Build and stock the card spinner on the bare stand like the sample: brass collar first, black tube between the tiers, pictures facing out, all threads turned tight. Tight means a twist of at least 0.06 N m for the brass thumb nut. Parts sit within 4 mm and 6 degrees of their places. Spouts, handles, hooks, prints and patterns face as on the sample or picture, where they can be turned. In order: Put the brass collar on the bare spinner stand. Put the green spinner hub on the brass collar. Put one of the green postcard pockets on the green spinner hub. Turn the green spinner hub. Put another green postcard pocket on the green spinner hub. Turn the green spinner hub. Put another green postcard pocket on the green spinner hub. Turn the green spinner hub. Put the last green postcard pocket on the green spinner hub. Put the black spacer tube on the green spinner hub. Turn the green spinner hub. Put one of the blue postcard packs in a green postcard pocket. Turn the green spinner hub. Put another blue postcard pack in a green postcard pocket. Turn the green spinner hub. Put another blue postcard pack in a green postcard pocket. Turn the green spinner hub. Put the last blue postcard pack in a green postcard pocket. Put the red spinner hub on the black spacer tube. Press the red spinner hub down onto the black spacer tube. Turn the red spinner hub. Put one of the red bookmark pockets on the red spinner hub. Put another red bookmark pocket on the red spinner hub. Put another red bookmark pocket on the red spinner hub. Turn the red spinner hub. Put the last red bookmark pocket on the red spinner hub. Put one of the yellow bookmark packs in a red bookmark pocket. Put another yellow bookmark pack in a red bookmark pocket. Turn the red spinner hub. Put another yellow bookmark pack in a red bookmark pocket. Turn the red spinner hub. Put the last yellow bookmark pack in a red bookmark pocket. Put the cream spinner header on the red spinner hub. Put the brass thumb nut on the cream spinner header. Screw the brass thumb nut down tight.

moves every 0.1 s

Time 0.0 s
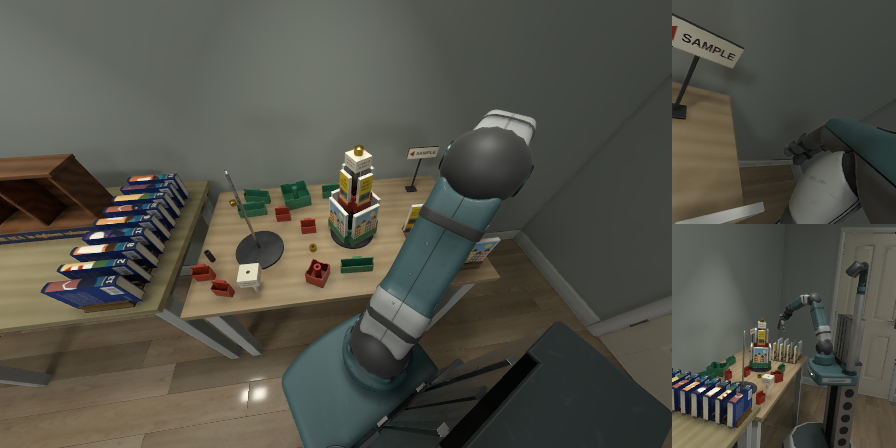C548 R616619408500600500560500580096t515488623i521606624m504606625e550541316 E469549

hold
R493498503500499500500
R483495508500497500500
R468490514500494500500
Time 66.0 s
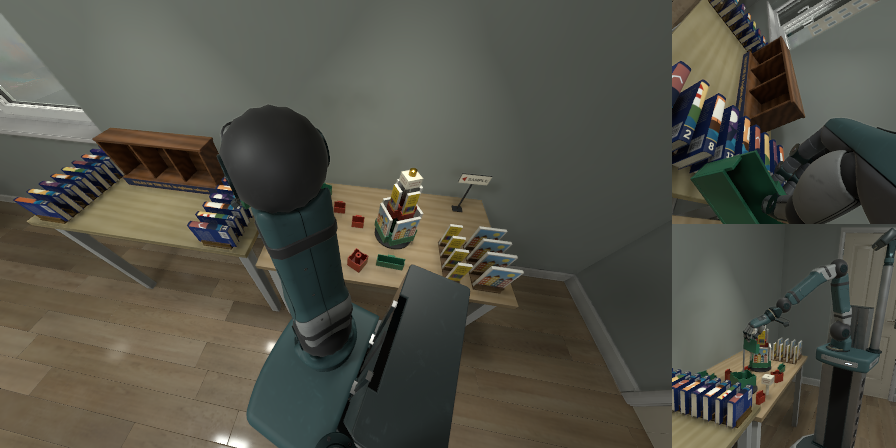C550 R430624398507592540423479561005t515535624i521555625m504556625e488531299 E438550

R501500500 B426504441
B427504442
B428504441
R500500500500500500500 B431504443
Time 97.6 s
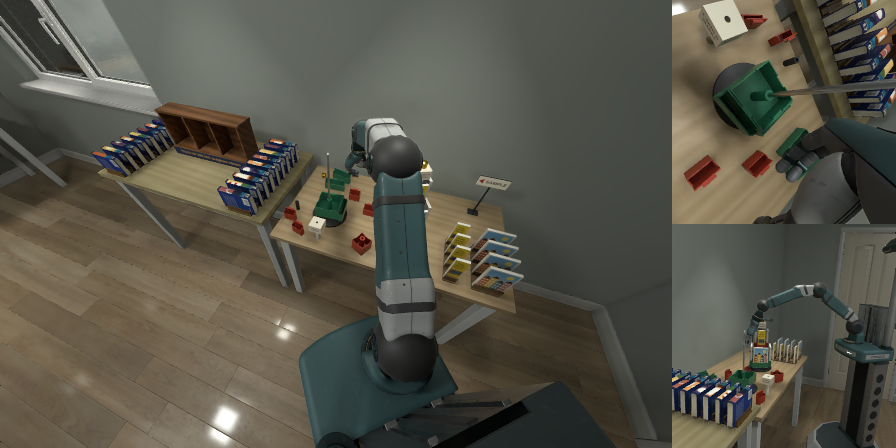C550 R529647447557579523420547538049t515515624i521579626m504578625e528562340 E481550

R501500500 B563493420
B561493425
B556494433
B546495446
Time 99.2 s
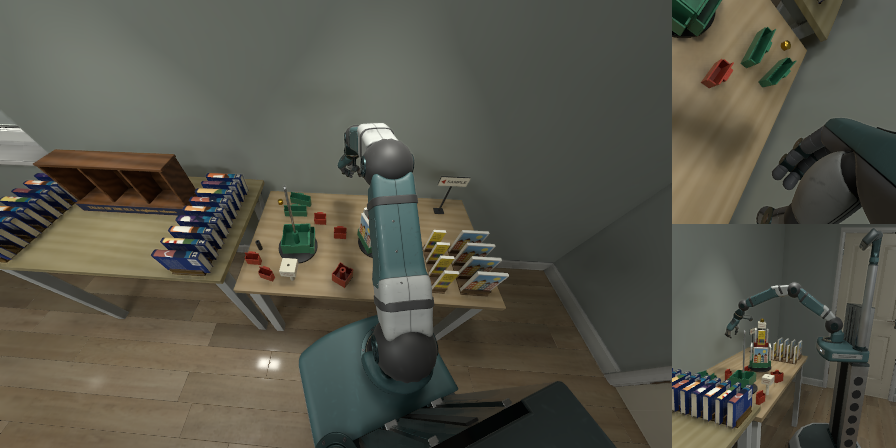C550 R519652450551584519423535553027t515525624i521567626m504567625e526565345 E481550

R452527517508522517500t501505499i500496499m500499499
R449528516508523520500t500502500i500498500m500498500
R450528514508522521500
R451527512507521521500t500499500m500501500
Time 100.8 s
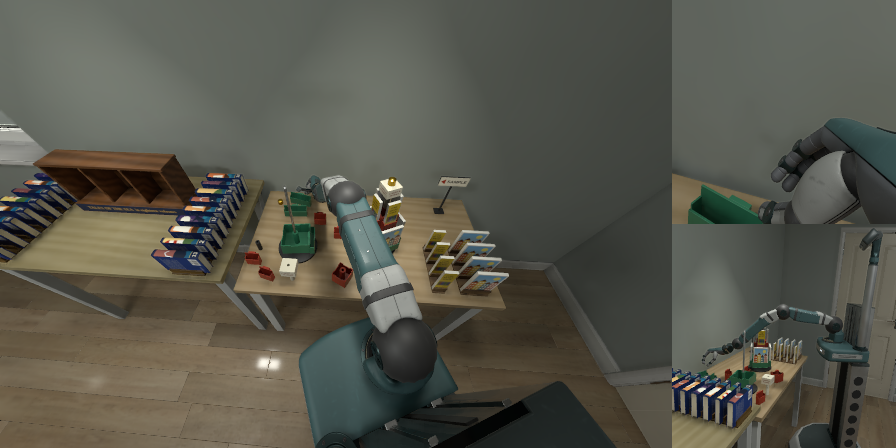C550 R464689467449579533524476594022t515528624i521565626m504566625e508599357 E481550

R503507504501508514500
R504504503501505509500
R503502501500503505500
hold
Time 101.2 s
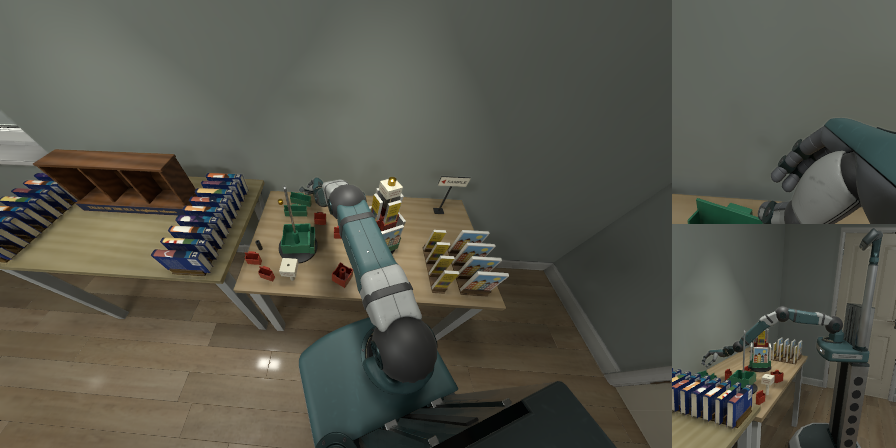C550 R465690468442573537533480592022t515528624i521565626m504566625e509603358 E481550

hold
hold
R492503504500499500500
R483507508501498500500
R478510510500497500500
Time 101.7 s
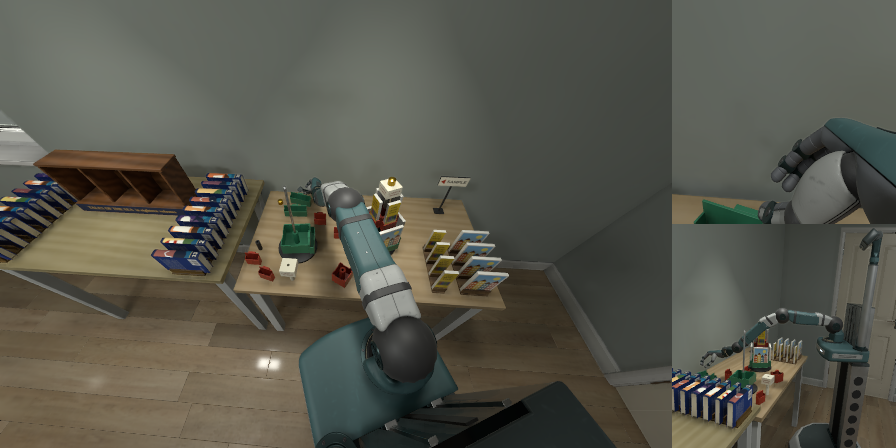C550 R462691470441572536532479593022t515528624i521565626m504566625e508607358 E481550

R479510510500497500500
R484513507
R489517504
R495518502
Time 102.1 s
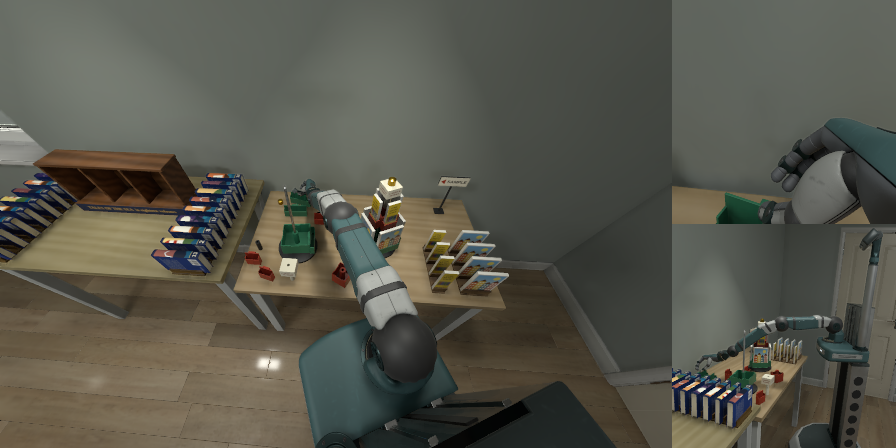C550 R455697473441573534529479593022t515528624i521565626m504566625e505620357 E481550

R499516501
R501509500
hold
R500500500
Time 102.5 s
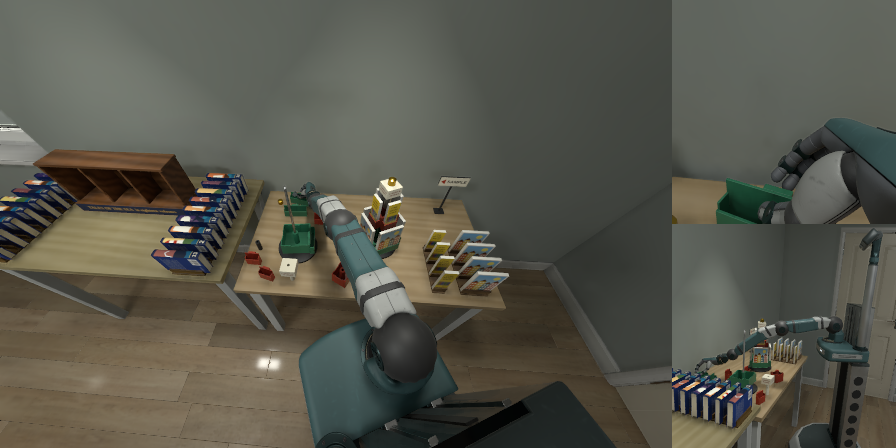C550 R454701473440572535529479593022t515528624i521565626m504566625e505625357 E481550

hold
hold
Rt500505500i500494500m500495500
hold
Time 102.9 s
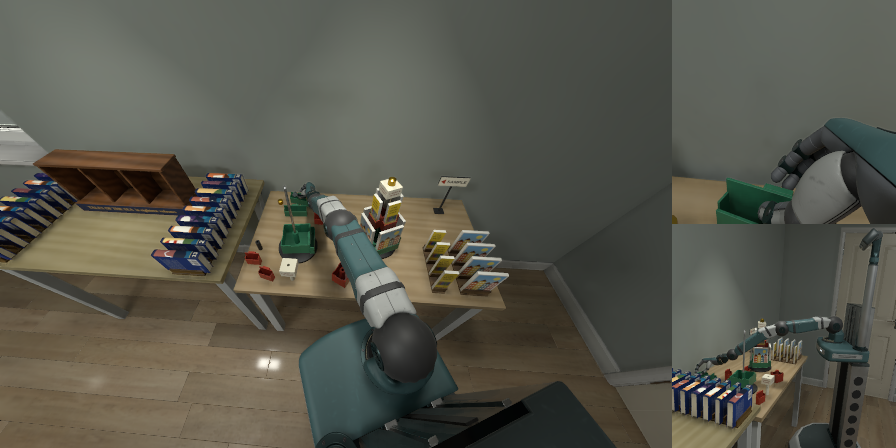C550 R454701473440572535529479593020t516529624i521564626m504565625e505626357 E481550

Ri500494500m500495500
Rt500504500i500494500m500495500
Rt500504500i500494500m500495500
Rm500495500
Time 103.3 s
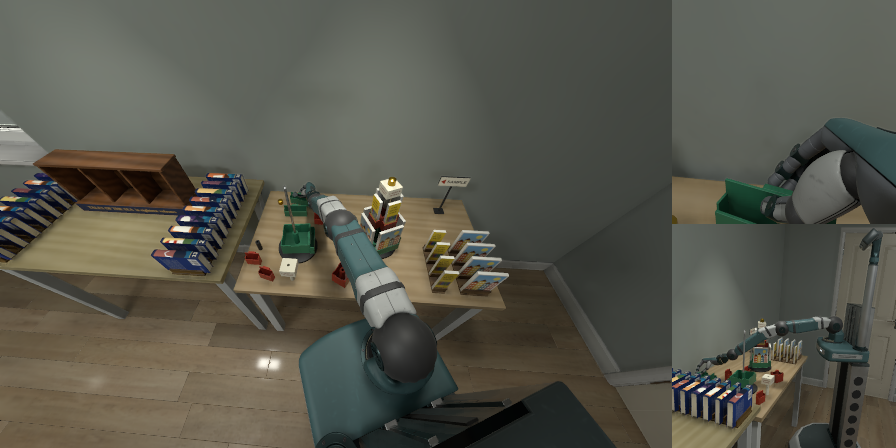C550 R454701473440572535529479593009t516534625i521557626m504558625e505625357 E481550

Rt499499500i500499499m500495500
Rm500495500
Rt500505499i500495499m500499500
Rt501511497i500492498m500500499
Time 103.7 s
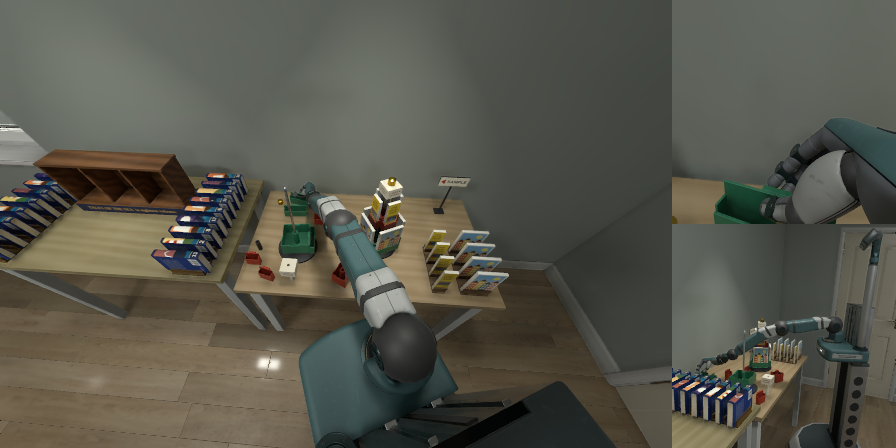C550 R454701473440572535529479593007t515533625i521556626m504554626e505625357 E481550

Rt501516496i499489497m500498498
Rt501515495i499489496m500496497
R500499500
R500493500
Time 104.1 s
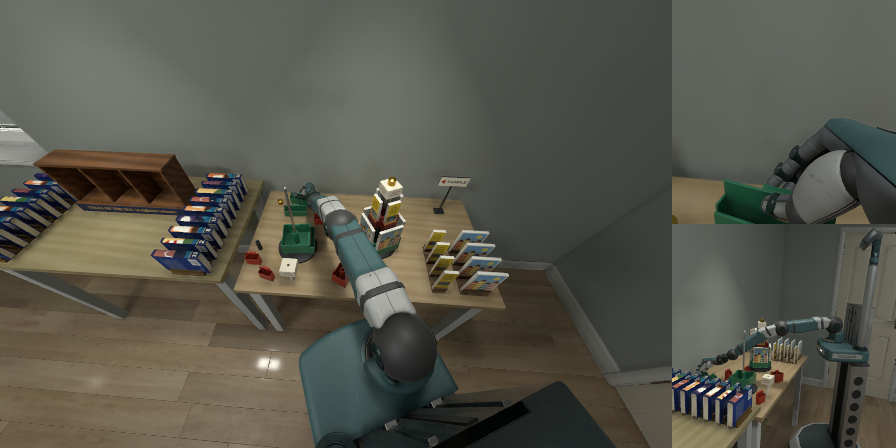C550 R454701473440572535529479593005t516535624i522555626m504555625e505625357 E481550

R500484500
R500467501
R502453502500500499500
R513448507500501499500
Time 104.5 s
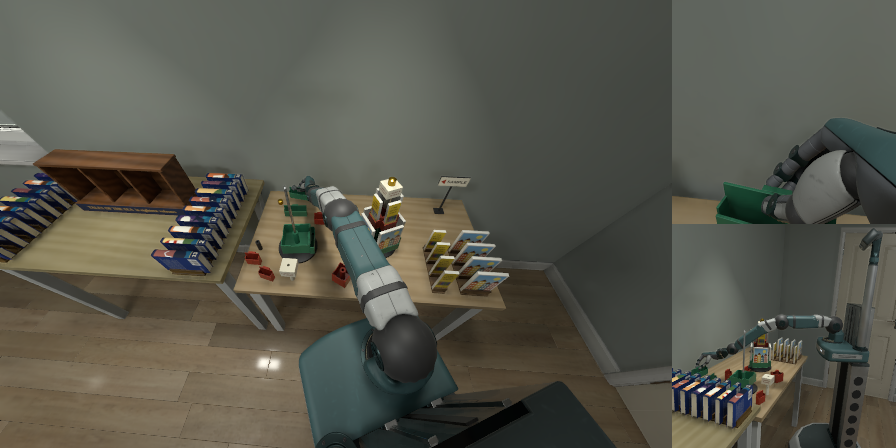C550 R455689473441572535529479593005t515535624i522555626m504555625e505613357 E481550

R525453511500503499500
R535458502499504499500
R540461487499504499500
R535466466500503499500
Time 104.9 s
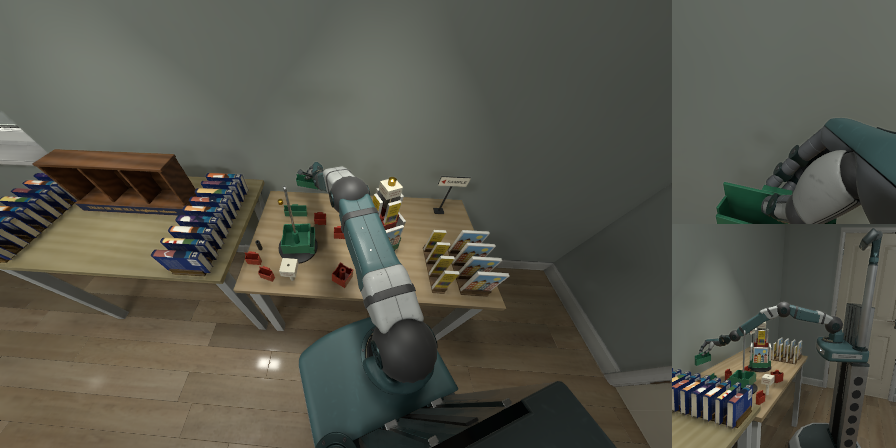C550 R468671473444573538534479592005t515535624i522555626m504555625e511592356 E481550

R526473451500501499500
R517480440499500499500
R513485435499499499500
R509490433499498499500
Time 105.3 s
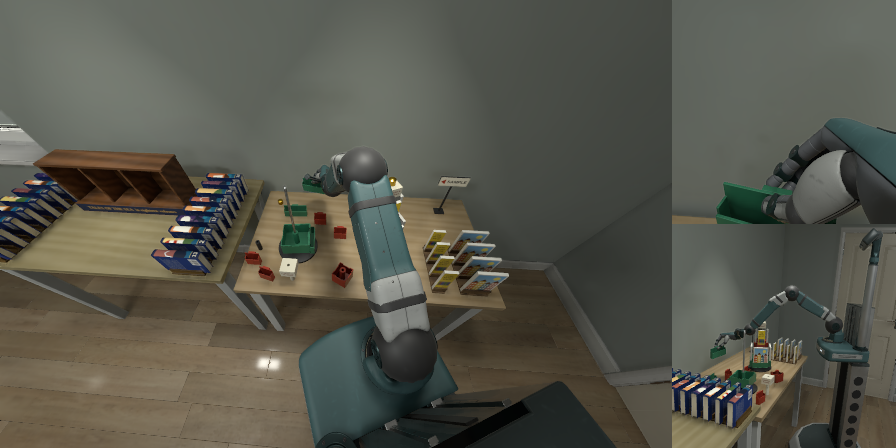C550 R477661451445574539534478591005t515535624i522555626m504555625e515567345 E481550

R506493432499498499500
R504496431499497499500
R503498431499497499500
R502501432499496499500
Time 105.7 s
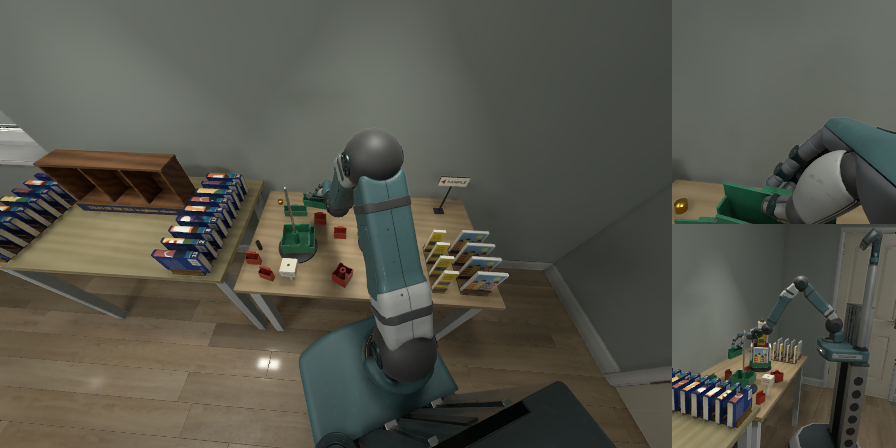C550 R481659423444575536531478592005t515535624i522555626m504555625e517553333 E481550

R500503431499496499500
R497505431499495499500
R493509432499494499500
R485516437499491499500t503514495
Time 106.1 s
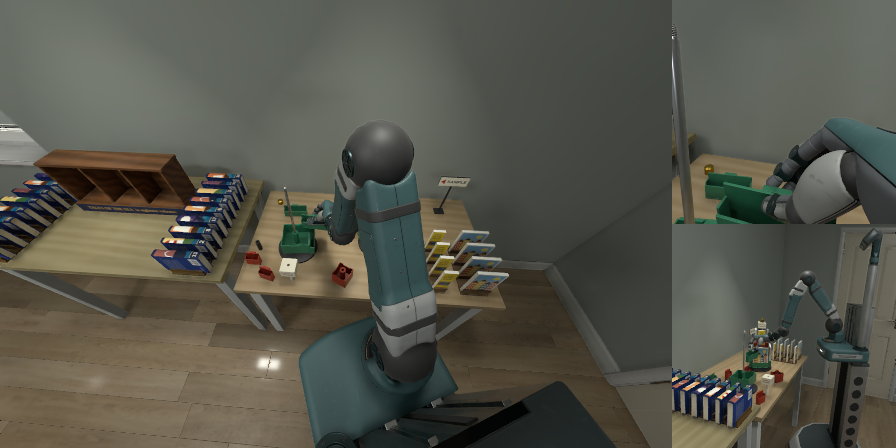C550 R481661394443576532524478594005t515535624i522555626m504555625e517546324 E481550

R475525445499489499500
R463535464499488499500
R456543484499489499500
R457543498499491500500
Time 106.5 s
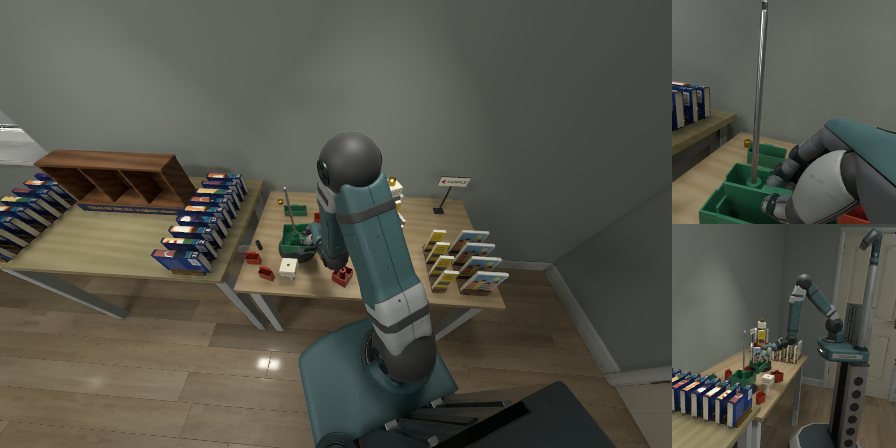C550 R469674379440577523510479597005t516535624i522555626m504555625e506554329 E481550

R463538502500493500500
R473527503500495500500
R483518502500497500500
R492509501
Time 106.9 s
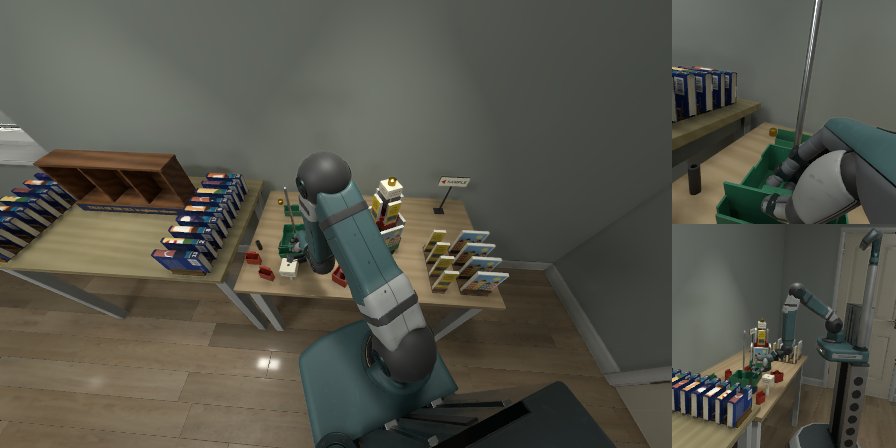C550 R457686379439577518502479598005t516535624i522555626m504555625e496566335 E481550

hold
hold
hold
R501500504498501500500
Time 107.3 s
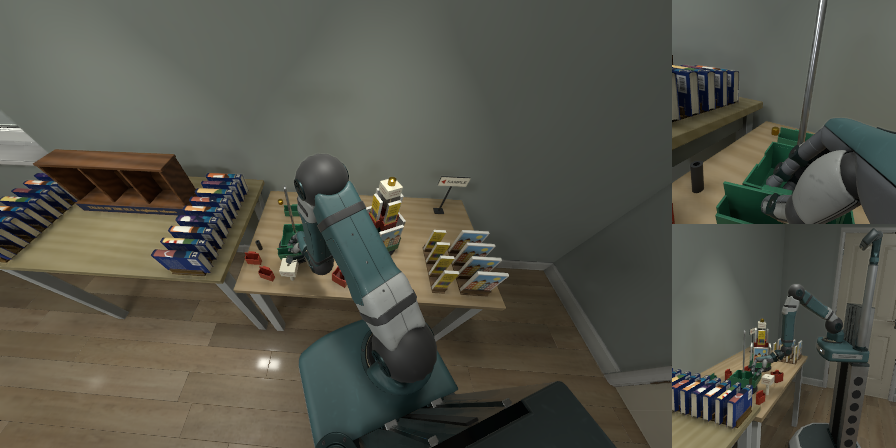C550 R457687379439577518502479598005t516535624i522555626m504555625e495567336 E481550

R502500508497503501500
R502500511497503501500
R502500511497503501500
R503500510497503501500
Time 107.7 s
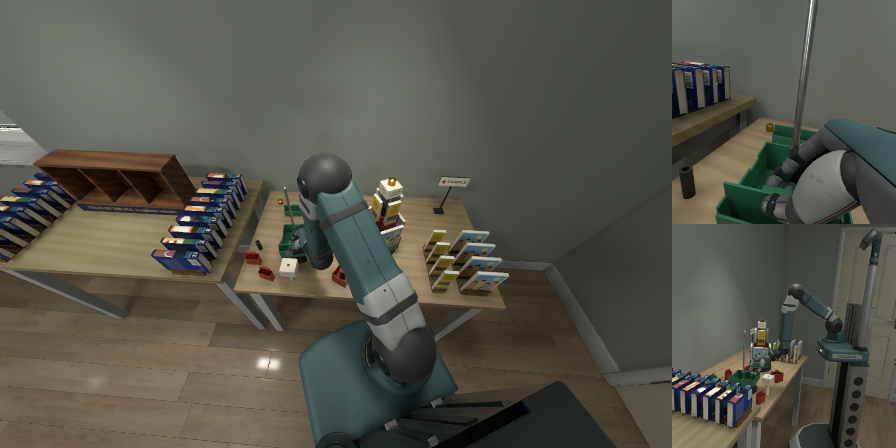C550 R457687384439577517506484598005t516535624i522555626m504555625e497566336 E481550

R503500509497503501500
hold
hold
hold
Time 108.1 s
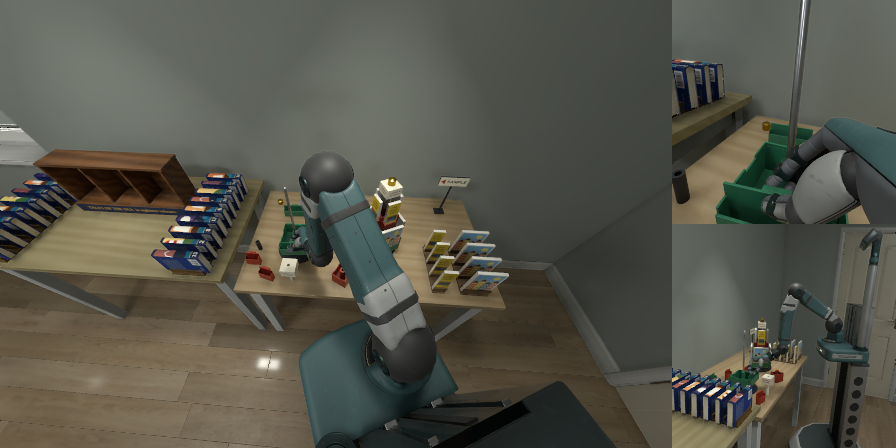C550 R458687385438577516508486599005t516535624i522555626m504555625e498566336 E481550

hold
R500500501500501501500
R500501501500501502500
R500504500500501502500
R500508500
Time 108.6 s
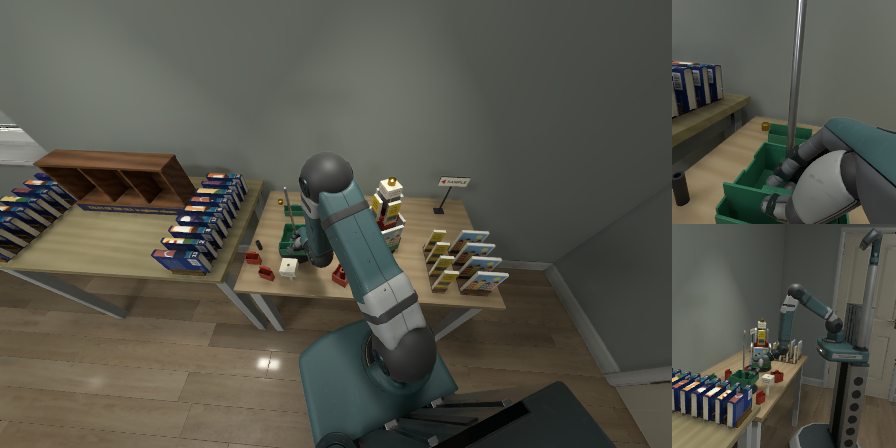C550 R458688386437576517510486599005t516535624i522555626m504555625e497567337 E481550

R500510500
R500510500
R500509500
R500508500
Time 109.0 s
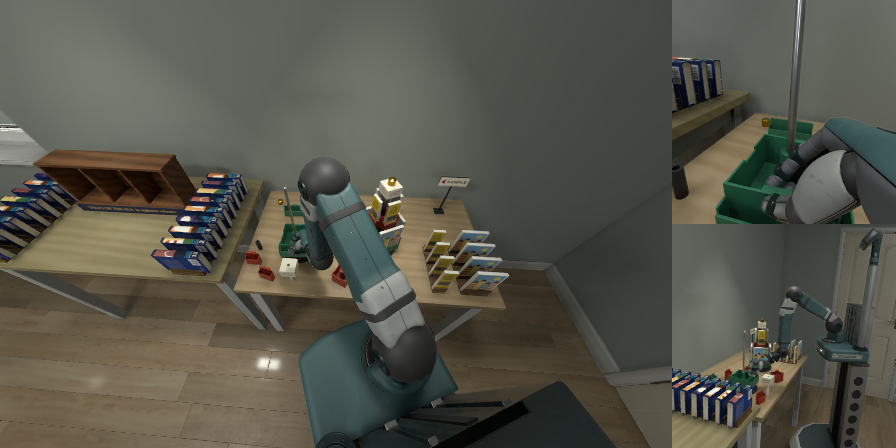C550 R457692385437576517510486599005t516535624i522555626m504555625e496571339 E481550

R501505500
R501502500
hold
hold
Rt501507498i499495498m500498499
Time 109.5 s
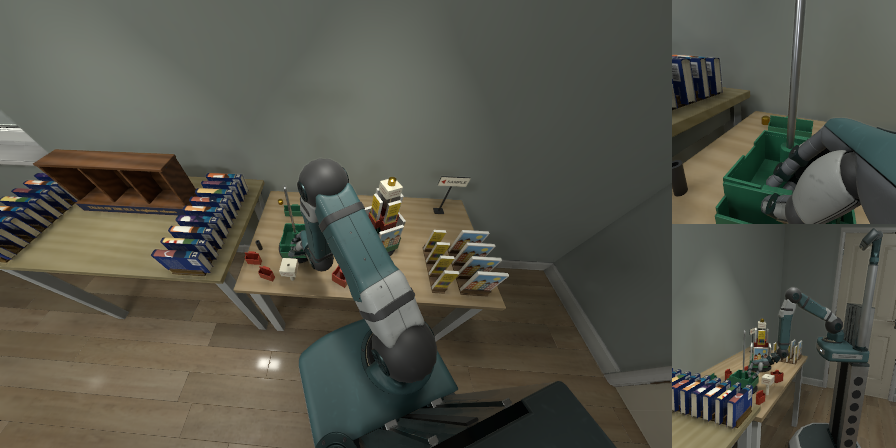C550 R458693385437576517510486599005t516535624i522555626m504555625e496572340 E481550

Rt500499500i500499500m500499500
R500499500t500498500i500502500m500502500
Rt500496500i500504500m500504500
Rt500491500i500516500m500511500
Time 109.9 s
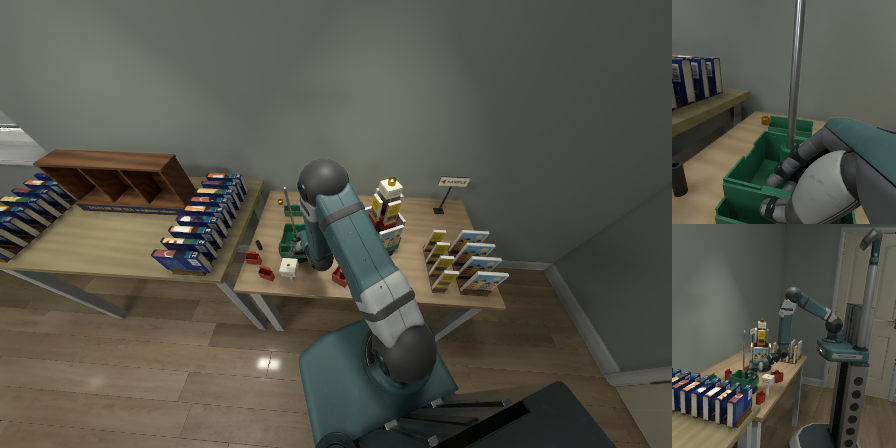C550 R458693385437576517510486599010t515532624i522557626m504557625e496572340 E481550

R500498500t500481500i500521499m500519500
R500489500t500486500i500518499m500517500
R503479499m500512500
R515470491503502501500i500503500
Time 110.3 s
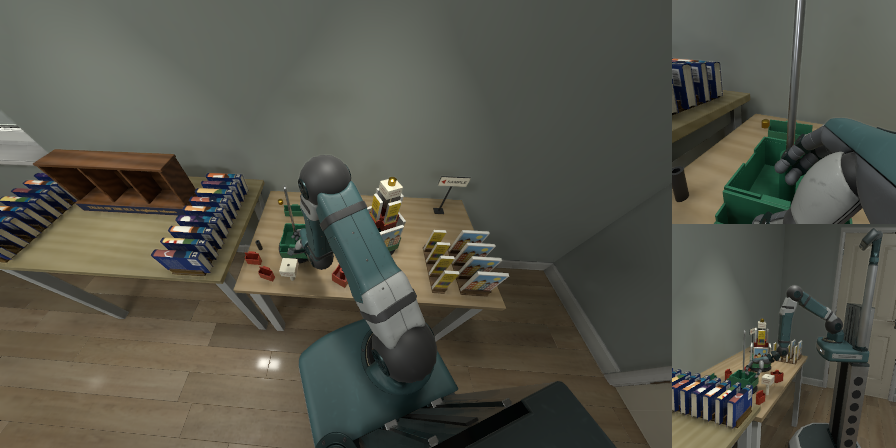C550 R458689385437576517510486599047t515516625i522578625m504576625e497568338 E481550

R530471484506503502500
R544492487509506503500
R548517496512508503500
R538531507512508503500
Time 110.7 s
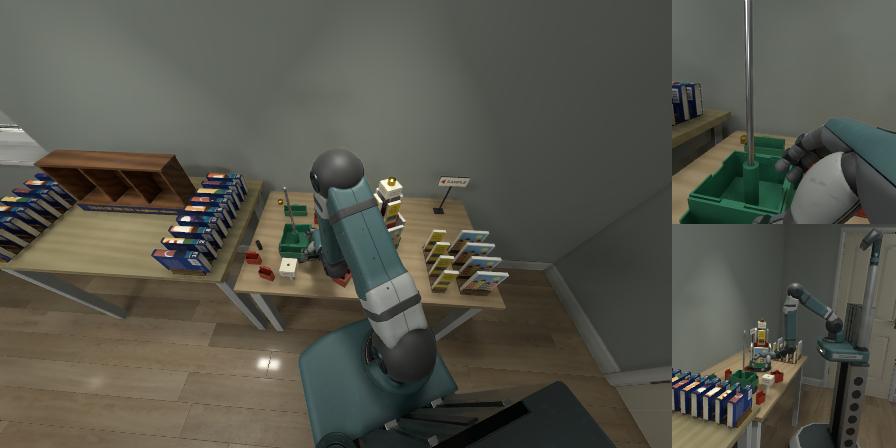C550 R474684382436571531519475595049t515515624i522579625m504579625e503569342 E481550

R523532514511505502500
R505527515507502501500
R494520514503500500500
R496511514498500499500
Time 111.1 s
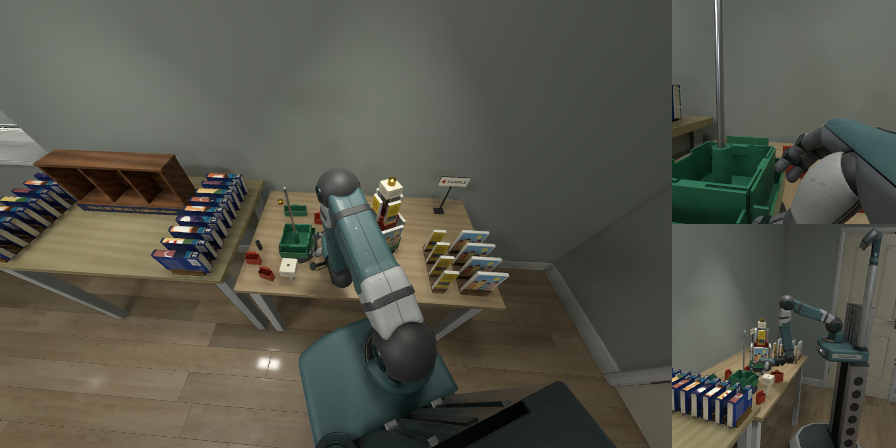C550 R477696388436566541523466591049t515515624i522579625m504579625e503585351 E481550

R505504514495502498500
R510501515492503497500
R511500517491504496500
R511501517491504496500
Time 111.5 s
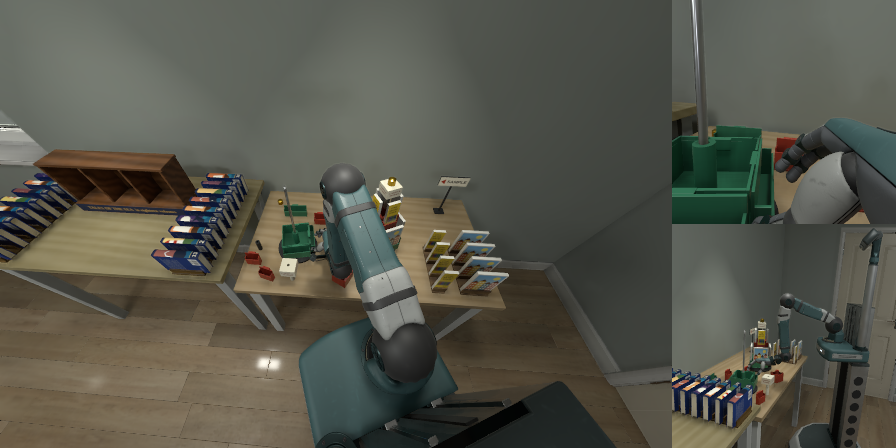C550 R480697394441572536525474593049t515515624i522579625m504579625e506581350 E481550

R510501517491503497500
R508501517491503497500
R506500518492502497500
R505500518492502497500
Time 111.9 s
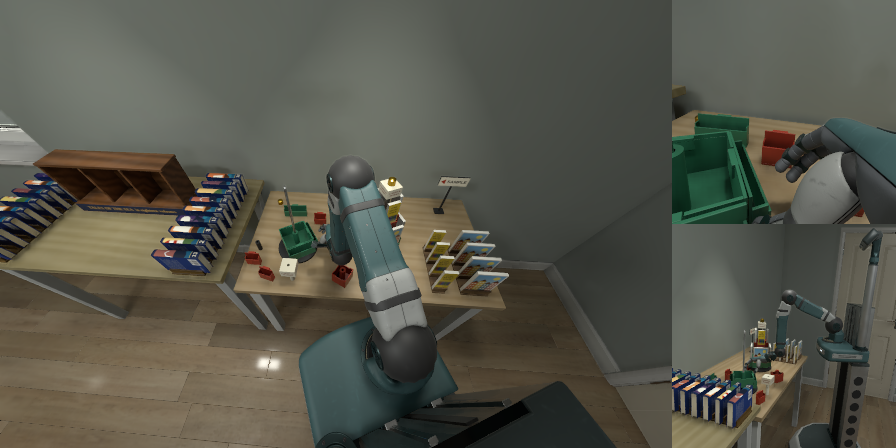C550 R483698401445578529528484595049t515515624i522579625m504579625e510576349 E481550

R504501518492502497500
R503501518492502497500
R502501517492501497500
R501501515493501498500
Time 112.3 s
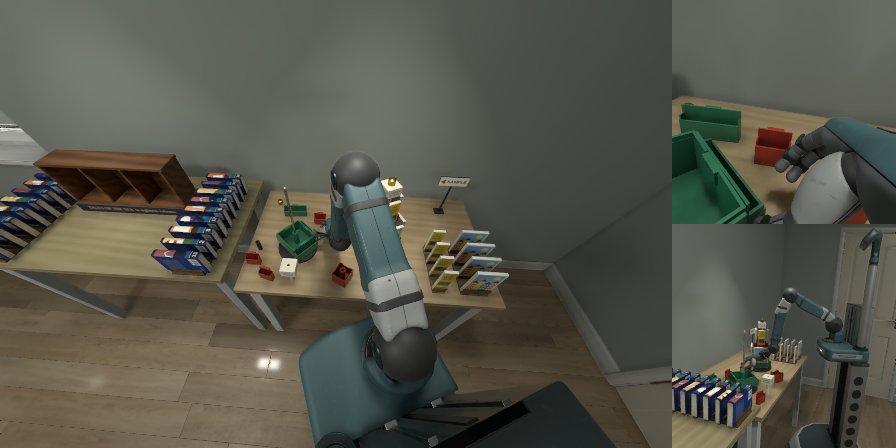C550 R484699408449583521530494595049t515515624i522579625m504579625e512573348 E481550

R501499512495501498500
R506492505497501499500
R511485497499502499500
R513483494500502500500
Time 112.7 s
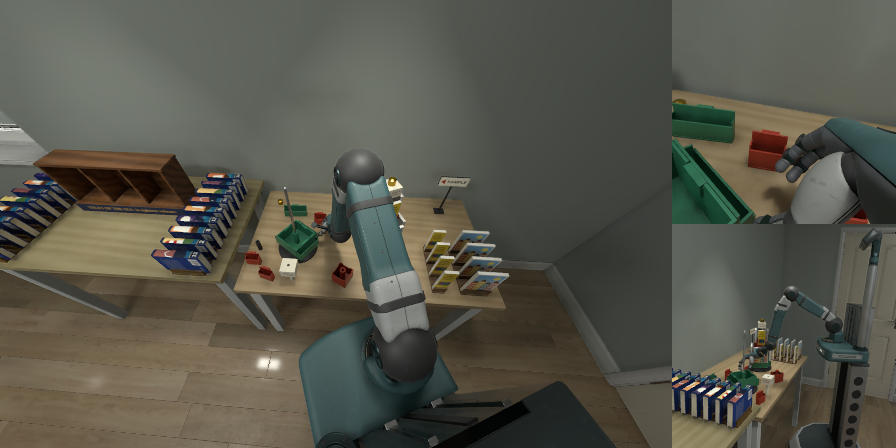C550 R486696410451585517531499595049t515515624i522579625m504579625e514569346 E481550

R510485496500502500500
R505491499
R502497500
hold
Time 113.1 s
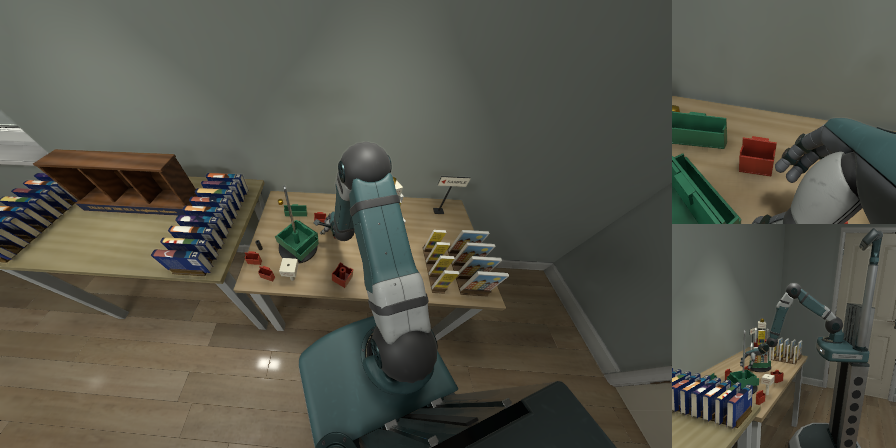C550 R489692409451585518533499594049t515515624i522579625m504579625e516566344 E481550

hold
R503495494503499499500
R506492486505497497500
R504499472508494495500
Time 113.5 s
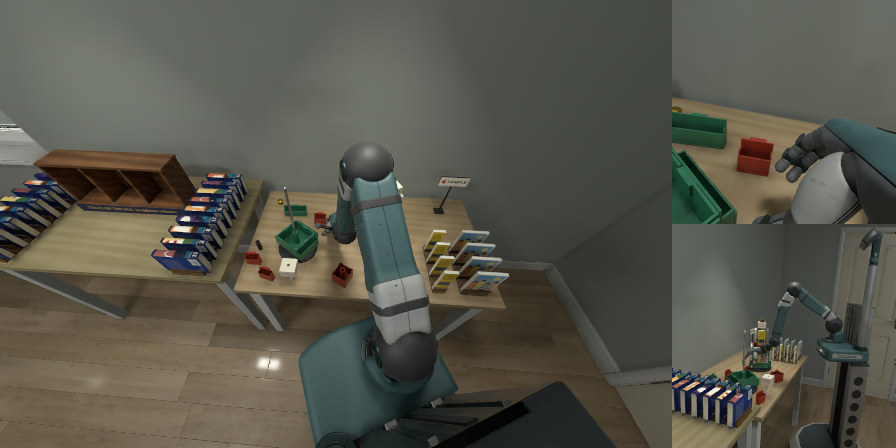C550 R491690405453586521530493595049t515515624i522579625m504579625e516564343 E481550

R499510462510491494500
R494517456511489494500
R490519457511489494500
R488518468510490495500
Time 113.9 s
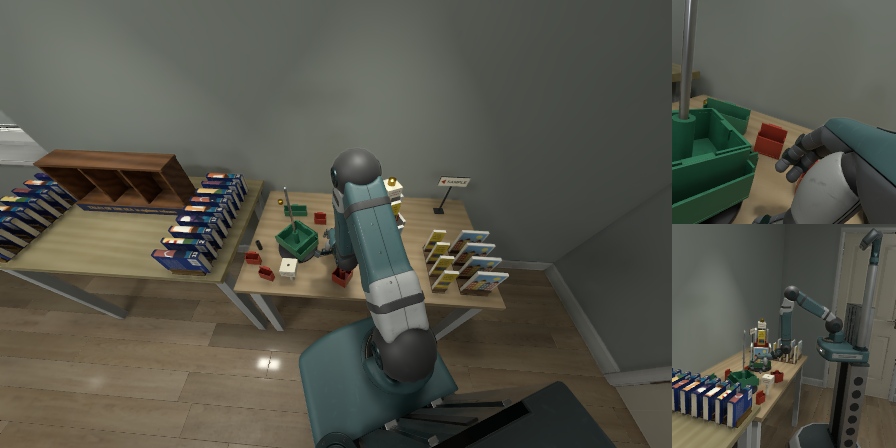C550 R489696388456586528514476596049t515515624i522578625m504579625e512570346 E481550

R486517482508491496500
R487517495504494498500
R489516503501497499500
R493510511499498498500
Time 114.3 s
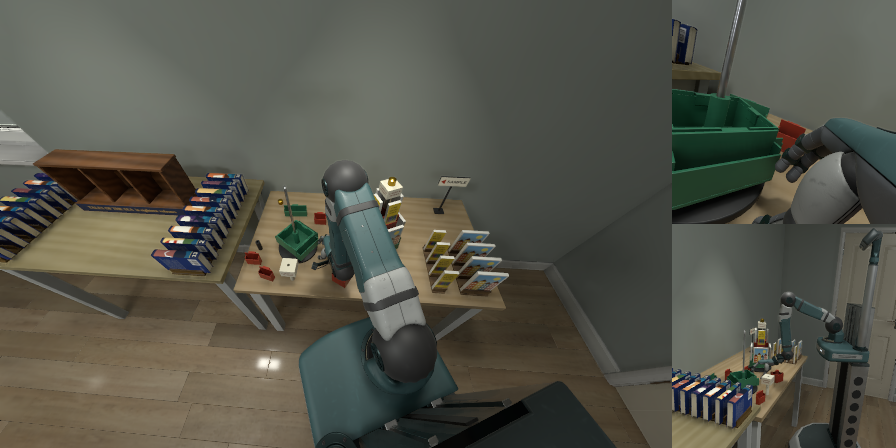C550 R484703387457586529506470595049t515515624i522578625m504579625e507579349 E481550

R496503517498498495500
R498498522497498493500
R499497524496497492500i499500500
R498497524496496491500
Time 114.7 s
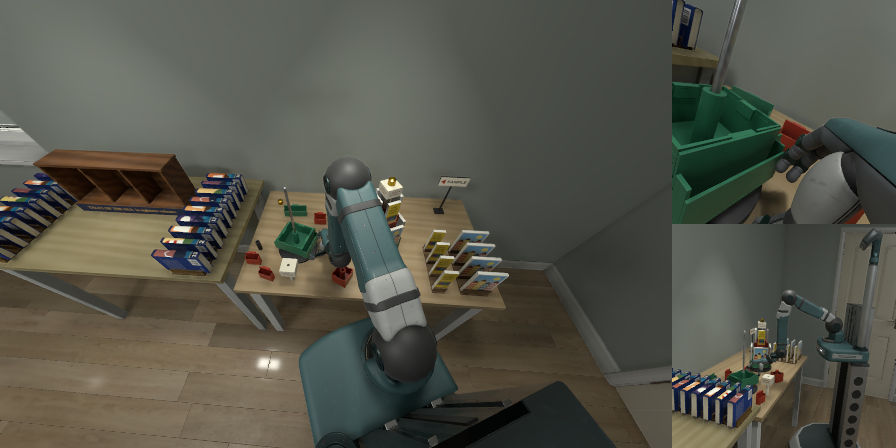C550 R484703396465591524499474597049t515515624i521578625m504579625e508576348 E481550

R496497524496496491500
R493497523496495492500
R492497522496495492500
R492498519496495493500
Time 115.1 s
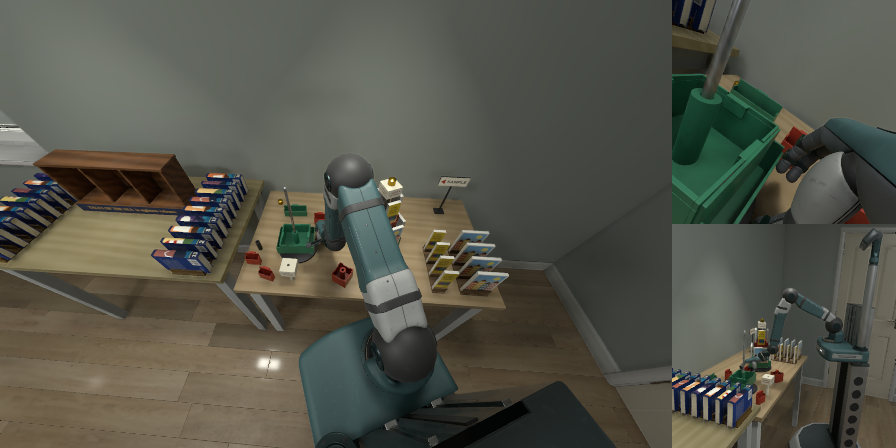C550 R481702405475596516490481598048t515515624i521578625m504579625e509573347 E481550

R493497514497496495500i501500500
R499489507499498497500
R504482500
R506480497500501500500
